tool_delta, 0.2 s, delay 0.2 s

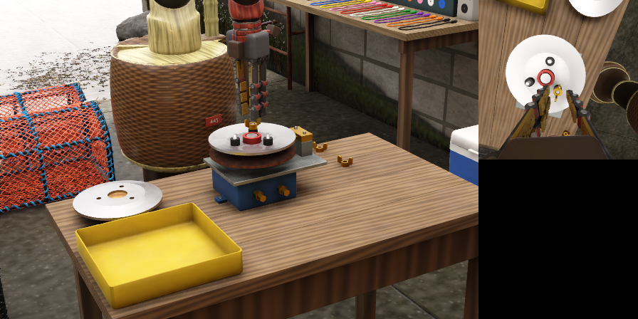R 5 528 1629, 1 100 0, -70 0 71, 35. Base. Camera 727, -2 37 93, 100 4 0

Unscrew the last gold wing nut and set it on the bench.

R499500530501501501465
